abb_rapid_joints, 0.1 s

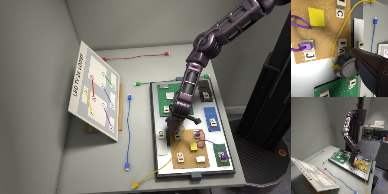R joints 43 37 -63 51 52 -74 28, 438 -338 58, -68 -3 -73, 70 -31 -64, 3, tips 13 28 105, 13 49 106, 6 37 53, -9 35 47, -18 35 43. Torso joints 871. Base. Camera 1019 -71 1040, -50 -38 -78, -55 83 -6
MoveAbsJ [42.9,37.4,-63.2,50.9,52.5,-74.1,27.7], vmax, fine, tool0;
g_MoveTo 2.7;
Set_thumb [12.6,28.1,104.7];
Set_index [13.1,49.5,105.9];
Set_middle [5.5,37.5,52.6];
Set_ring [-8.8,35.4,47.4];
Set_little [-18.2,35.1,43.0];
Set_torso [870.9];
Set_base [0.0,0.0,0.0];

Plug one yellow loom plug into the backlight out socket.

MoveAbsJ [40.1,41.7,-64.7,61.5,46.6,-69.5,38.1], vmax, fine, tool0;
g_MoveTo 8.1;
Set_thumb [13.1,23.6,104.7];
Set_index [13.2,54.6,105.7];
Set_middle [5.5,37.5,53.5];
Set_ring [-9.0,35.6,47.2];
Set_little [-17.9,35.1,42.9];
Set_torso [871.7];
